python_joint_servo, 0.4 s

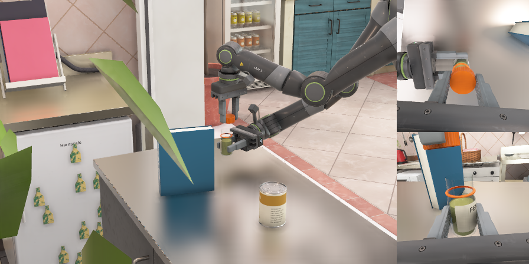R joints 32 -13 34 108 -36 54, 654 97 936, 65 76 -9, 76 -65 -1, 38. L joints 51 -3 62 5 -110 150, 643 108 1041, 1 -2 -100, 71 71 -1, 38. Torso joints 878. Camera 446 2073 1728, 14 -93 -35, -99 -15 -1
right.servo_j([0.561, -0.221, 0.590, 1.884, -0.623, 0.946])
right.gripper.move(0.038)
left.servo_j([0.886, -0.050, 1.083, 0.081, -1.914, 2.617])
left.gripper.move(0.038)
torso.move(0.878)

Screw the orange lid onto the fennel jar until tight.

right.servo_j([0.560, -0.221, 0.593, 1.884, -0.624, 0.947])
right.gripper.move(0.029)
left.servo_j([0.933, -0.066, 0.926, 0.068, -1.822, 2.654])
left.gripper.move(0.028)
